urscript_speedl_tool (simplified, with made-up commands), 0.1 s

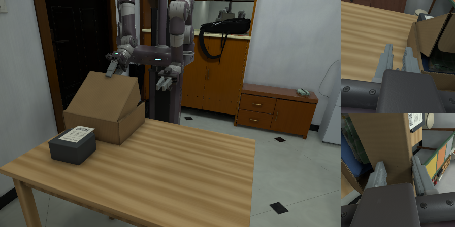R -264 292 1043, -27 65 -71, -22 -76 -61, 46. L -32 323 1033, -35 25 -90, -93 1 36, 20. Base. Camera 510, 2 41 91, 100 -4 0

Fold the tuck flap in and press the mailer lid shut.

right: speedl(in_tool([0.000, 0.000, 0.000, 0.00, 0.00, 0.00]), a=5)
right: rq_move(132)
left: speedl(in_tool([0.000, 0.000, 0.000, 0.00, 0.00, 0.00]), a=5)
left: rq_move(200)
set_base([0.000, 0.000, 0.00])
